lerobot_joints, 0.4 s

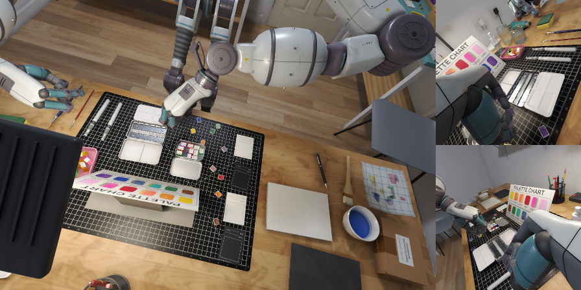R joints 59 48 -28 97 108 -80 -5, 623 -206 144, -56 48 -67, 67 74 -3, 0, tips 29 55 100, 26 58 153, 8 54 93. L joints 101 53 -100 130 32 -55 62, 570 62 61, 3 -5 -100, -84 54 -5, 0, tips 24 -43 133, 27 -71 136, 9 -54 84. Torso joints 422. Base. Camera 948 177 654, -49 5 -87, -21 96 17
{"right_j1.pos": 59.0, "right_j2.pos": 48.5, "right_j3.pos": -27.7, "right_j4.pos": 97.0, "right_j5.pos": 107.8, "right_j6.pos": -80.1, "right_j7.pos": -4.8, "right_grip.pos": 0, "right_thumb_x.pos": 29.3, "right_thumb_y.pos": 55.2, "right_thumb_z.pos": 99.9, "right_index_x.pos": 26.2, "right_index_y.pos": 57.8, "right_index_z.pos": 152.7, "right_middle_x.pos": 8.2, "right_middle_y.pos": 54.4, "right_middle_z.pos": 93.3, "left_j1.pos": 101.1, "left_j2.pos": 53.0, "left_j3.pos": -99.5, "left_j4.pos": 130.4, "left_j5.pos": 32.3, "left_j6.pos": -54.8, "left_j7.pos": 62.1, "left_grip.pos": 0, "left_thumb_x.pos": 24.4, "left_thumb_y.pos": -43.0, "left_thumb_z.pos": 133.1, "left_index_x.pos": 27.4, "left_index_y.pos": -71.4, "left_index_z.pos": 135.7, "left_middle_x.pos": 8.8, "left_middle_y.pos": -53.8, "left_middle_z.pos": 84.3, "t1.pos": 421.7, "forward.pos": 0.0, "left.pos": 0.0, "turn_left.pos": 0.0}

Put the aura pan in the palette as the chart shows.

{"right_j1.pos": 57.0, "right_j2.pos": 51.0, "right_j3.pos": -27.7, "right_j4.pos": 104.0, "right_j5.pos": 99.3, "right_j6.pos": -73.2, "right_j7.pos": -11.9, "right_grip.pos": 0, "right_thumb_x.pos": 29.2, "right_thumb_y.pos": 55.2, "right_thumb_z.pos": 99.9, "right_index_x.pos": 25.9, "right_index_y.pos": 57.6, "right_index_z.pos": 152.6, "right_middle_x.pos": 8.0, "right_middle_y.pos": 54.0, "right_middle_z.pos": 93.9, "left_j1.pos": 107.1, "left_j2.pos": 46.8, "left_j3.pos": -101.5, "left_j4.pos": 127.6, "left_j5.pos": 37.1, "left_j6.pos": -52.1, "left_j7.pos": 47.4, "left_grip.pos": 0, "left_thumb_x.pos": 25.1, "left_thumb_y.pos": -47.0, "left_thumb_z.pos": 131.0, "left_index_x.pos": 28.0, "left_index_y.pos": -67.6, "left_index_z.pos": 134.0, "left_middle_x.pos": 8.8, "left_middle_y.pos": -54.9, "left_middle_z.pos": 80.0, "t1.pos": 422.2, "forward.pos": 0.0, "left.pos": 0.1, "turn_left.pos": 0.0}
